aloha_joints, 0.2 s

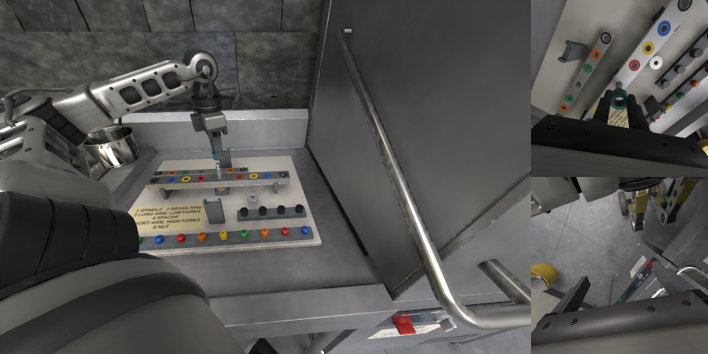R joints 155 76 -102 131 -41 116 -114, 210 -280 297, 0 0 -100, 0 100 0, 110. L joints 127 87 -112 106 -84 103 -2, 355 444 161, 1 0 -100, -37 -93 0, 27. Torso joints 303. Base. Head 40 38. Camera 106 56 418, 60 51 -62, 64 -77 0
[2.215, 1.513, -1.960, 1.850, -1.470, 1.797, -0.040, 0.24, 2.698, 1.319, -1.772, 2.290, -0.721, 2.017, -1.996, 1.00, 0.303, 0.000, 0.000, 0.000, 0.699, 0.665]

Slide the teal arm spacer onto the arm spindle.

[2.202, 1.536, -1.963, 1.864, -1.478, 1.792, -0.071, 0.15, 2.698, 1.319, -1.772, 2.290, -0.721, 2.017, -1.996, 1.00, 0.303, 0.000, 0.000, 0.000, 0.697, 0.664]
